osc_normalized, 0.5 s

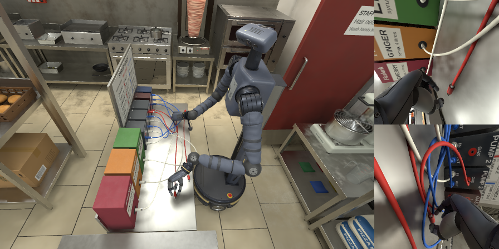R 471 -147 21, 17 -71 -68, 97 23 0, 12, tips 15 28 124, 15 66 125, 6 44 74, -10 40 66, -21 40 59. L 404 498 46, -8 73 -68, -99 -11 0, 9, tips 16 -30 124, 15 -64 125, 6 -43 74, -10 -40 66, -22 -39 59. Base. Camera 366 924 1002, 1 -72 -70, -100 -7 6

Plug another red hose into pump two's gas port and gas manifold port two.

[-0.034, 0.007, -0.041, 0.000, 0.000, 0.000, 0.76, 0.000, 0.000, 0.000, 0.000, 0.000, 0.000, 0.000, 0.000, 0.000, 0.000, 0.000, 0.000, 0.000, 0.000, 0.000, 0.015, -0.101, -0.183, 0.000, 0.000, 0.000, 0.81, 0.000, 0.000, 0.000, 0.000, 0.000, 0.000, 0.000, 0.000, 0.000, 0.000, 0.000, 0.000, 0.000, 0.000, 0.000, 0.000, 0.000, 0.000]
